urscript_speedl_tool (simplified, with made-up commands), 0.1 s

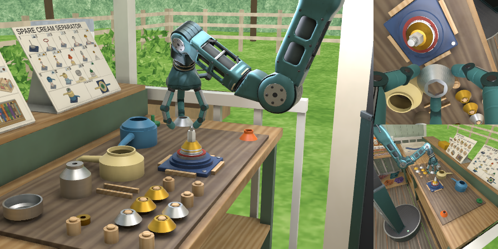R -8 327 1265, 0 100 -1, 14 -1 -99, 57, tips 0 -36 153, 31 18 153, -33 19 152. Base. Camera 491, 0 26 97, 100 0 0

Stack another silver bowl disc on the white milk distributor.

speedl(in_tool([0.087, -0.160, 0.001, -0.04, 0.00, -0.11]), a=5)
rq_move(183)
set_thumb([0.000, 0.000, 0.000])
set_index([0.000, 0.000, 0.000])
set_middle([0.000, 0.000, 0.000])
set_base([0.000, 0.000, 0.00])
